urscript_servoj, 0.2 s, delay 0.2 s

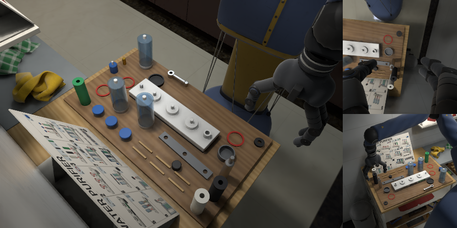R joints 123 -1 -100 94 -77 32 99, 637 242 267, 0 0 -100, 5 100 0, 112, tips 0 -71 177, 15 64 178, -15 64 178. Torso joints 574. Camera 1069 230 760, -48 -32 -82, -60 80 4
servoj([2.1430, -0.0254, -1.7461, 1.6422, -1.3359, 0.5541, 1.7331])
rq_move(67)
set_thumb([0.000, -0.071, 0.177])
set_index([0.015, 0.064, 0.178])
set_middle([-0.015, 0.064, 0.178])
set_torso([0.574])

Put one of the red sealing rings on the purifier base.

servoj([2.1837, -0.0097, -1.7840, 1.6877, -1.2741, 0.5805, 1.8091])
rq_move(118)
set_thumb([0.000, -0.057, 0.177])
set_index([0.015, 0.044, 0.175])
set_middle([-0.015, 0.044, 0.175])
